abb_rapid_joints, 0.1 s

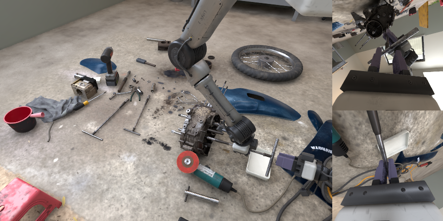R joints -23 26 -52 89 28 -48 -29, 9 -98 174, -24 37 -90, -87 32 36, 8. L joints -15 10 -34 63 -95 74 17, 65 14 207, -43 -87 -25, 72 -50 49, 30. Torso joints 10. Base. Camera 541 -349 839, -73 -11 -68, -16 99 0
T_ROB_R: MoveAbsJ [-23.1,26.0,-51.6,89.1,28.2,-48.0,-29.0], vmax, fine, tool0;
T_ROB_R: g_MoveTo 8.4;
T_ROB_L: MoveAbsJ [-15.0,10.1,-33.7,63.0,-94.5,73.7,16.6], vmax, fine, tool0;
T_ROB_L: g_MoveTo 30.0;
Set_torso [10.2];
Set_base [0.0,0.0,0.0];

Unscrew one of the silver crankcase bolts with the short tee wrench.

T_ROB_R: MoveAbsJ [-23.3,26.2,-51.6,89.3,28.4,-47.8,-29.1], vmax, fine, tool0;
T_ROB_R: g_MoveTo 0.0;
T_ROB_L: MoveAbsJ [-15.2,9.0,-33.6,62.2,-95.4,72.9,-10.8], vmax, fine, tool0;
Set_base [0.0,-0.1,0.0];
